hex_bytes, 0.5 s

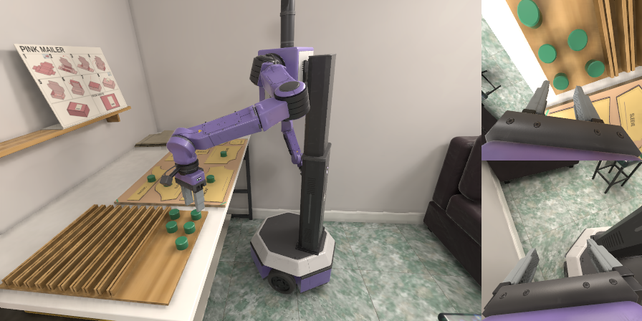R 458 820 1368, 52 75 -41, -42 -19 -89, 94. L -180 424 626, 0 100 1, -75 0 66, 48. Base. Camera 1286, -3 41 91, 100 7 0

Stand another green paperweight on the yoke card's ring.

80080080080080080000080F8048AF8008008007D9800800800
